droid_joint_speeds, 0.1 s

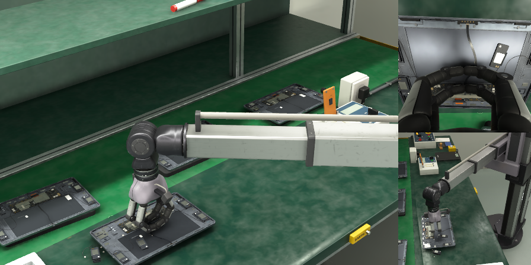R joints -90 255 255 2 -92 -46, 42 981 18, -4 -3 -100, -72 69 0, 0, tips 18 -7 131, 18 5 131, -18 6 130, -18 -6 130. Torso joints 693. Camera -1164 749 978, 87 8 -49, 8 -100 -2

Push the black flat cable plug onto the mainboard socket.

[0.00, -0.001, -0.001, -0.03, -0.01, -0.57, 1.00, 0.000, 0.000, 0.000, 0.000, 0.000, 0.000, 0.000, 0.000, 0.000, 0.000, 0.000, 0.000, -0.001]
